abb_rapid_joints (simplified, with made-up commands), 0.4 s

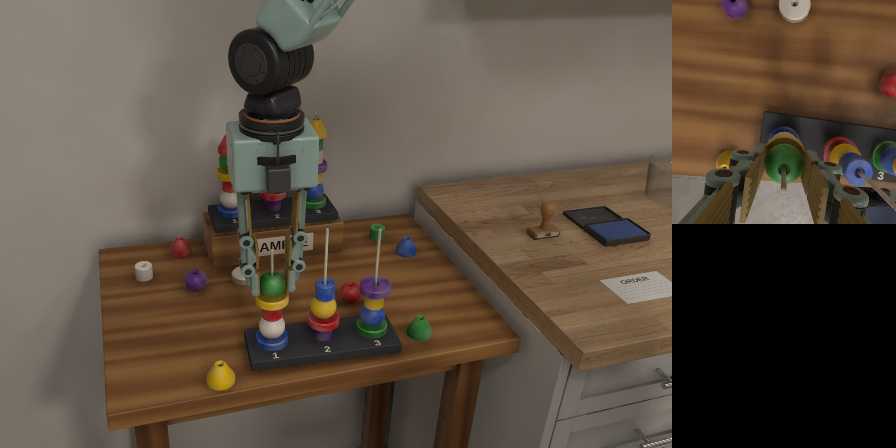R joints -39 48 97 0 36 44, 664 520 149, 0 0 -100, -7 -100 0, 41. Torso joints 253. Base. Camera -197 729 720, 83 -30 -47, -31 -95 5
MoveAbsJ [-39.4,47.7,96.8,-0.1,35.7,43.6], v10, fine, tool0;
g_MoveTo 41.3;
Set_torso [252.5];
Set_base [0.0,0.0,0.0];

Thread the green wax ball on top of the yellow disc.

MoveAbsJ [-39.5,47.8,97.0,-0.4,35.1,43.9], v10, fine, tool0;
g_MoveTo 51.6;
